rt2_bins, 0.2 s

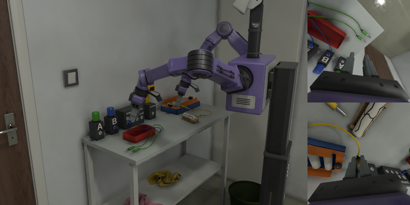R 522 -132 950, 31 10 -94, -31 95 0, 13. L 503 412 1022, 31 9 -95, -29 96 0, 28. Camera -241 1514 1479, 48 -83 -28, -87 -49 -1

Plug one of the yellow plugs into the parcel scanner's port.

0 137 139 126 128 128 98 255 128 128 128 128 128 128 178
